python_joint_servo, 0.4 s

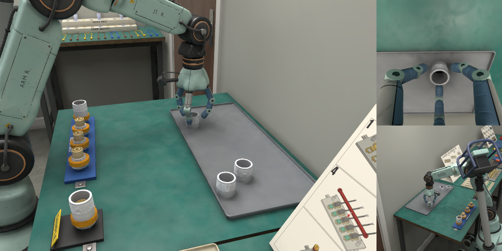R joints -15 7 94 -4 66 -44, 469 115 43, -1 1 -100, 50 87 0, 54, tips 0 -34 146, 30 17 147, -30 18 147. Torso joints 23. Base. Camera 237 -691 444, 23 86 -46, 97 -26 0
arm.servo_j([-0.268, 0.121, 1.635, -0.062, 1.153, -0.763])
arm.gripper.move(0.054)
arm.move_thumb(0.000, -0.034, 0.146)
arm.move_index(0.030, 0.017, 0.147)
arm.move_middle(-0.030, 0.018, 0.147)
torso.move(0.023)
base.move(0.000, 0.000, 0.000)

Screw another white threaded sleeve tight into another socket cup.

arm.servo_j([-0.268, 0.120, 1.638, -0.062, 1.151, -0.762])
arm.gripper.move(0.045)
arm.move_thumb(0.000, -0.031, 0.146)
arm.move_index(0.025, 0.015, 0.147)
arm.move_middle(-0.026, 0.015, 0.147)
